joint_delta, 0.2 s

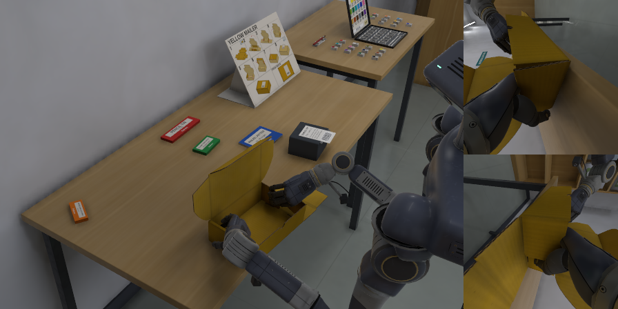R joints 11 5 -6 106 46 -68 -115, 516 -123 33, 81 0 -59, 0 100 0, 0, tips 15 39 124, 22 51 126, 5 50 125, -12 50 121, -27 48 108. L joints 16 17 -14 94 50 -71 -115, 558 110 34, 78 -8 -62, 11 99 2, 33, tips 15 -23 124, 21 -71 125, 4 -71 125, -13 -71 122, -28 -73 109. Torso joints 501. Base. Camera -26 977 1040, 44 -70 -57, -84 -54 1

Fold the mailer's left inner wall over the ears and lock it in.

R501493501497509508480500t499533483i496476487m500492495r501497499l501500499 L502503502512505489500536t500522500i500479500m500479500r501483501l501484500 T499 B500500500
